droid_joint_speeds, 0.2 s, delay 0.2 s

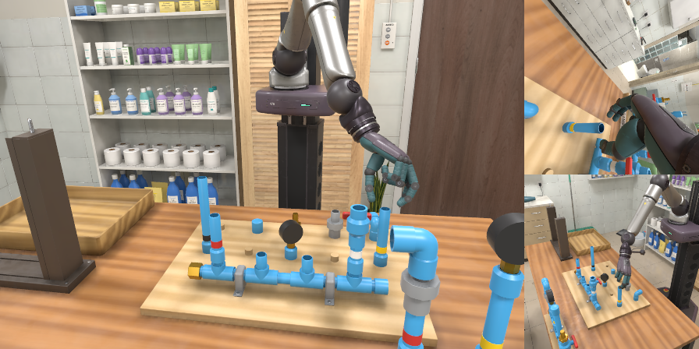R joints -30 56 0 79 -106 -20 49, 601 380 917, 39 -3 -92, 5 100 0, 43, tips 15 18 125, 23 75 125, 6 76 126, -10 40 66, -21 39 60. Torso joints 756. Base. Camera 1358 402 1243, -87 -35 -35, -36 93 -3

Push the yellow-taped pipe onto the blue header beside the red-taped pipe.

[0.05, 0.12, 0.09, -0.05, 0.11, 0.06, -0.18, 0.73, 0.000, 0.015, 0.000, 0.000, -0.017, 0.000, 0.000, -0.022, 0.000, 0.000, 0.000, 0.000, 0.000, 0.000, 0.000, 0.000, 0.000, 0.000, 0.00]
